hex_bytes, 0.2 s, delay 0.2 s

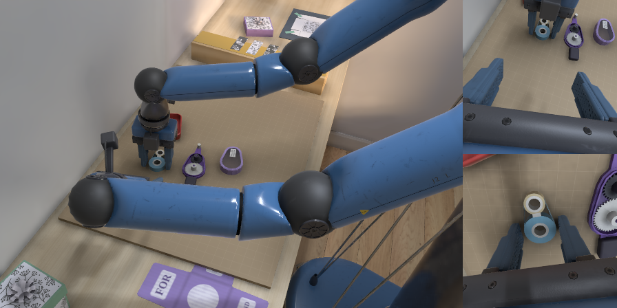R -124 782 770, 0 100 -1, 99 0 -11, 49. L -146 670 598, 8 64 76, 99 0 -11, 94. Base. Camera 1629, 5 69 72, 100 -7 0

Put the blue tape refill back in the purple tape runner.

8067FD7C08008008009D0800800800800800800000800800800
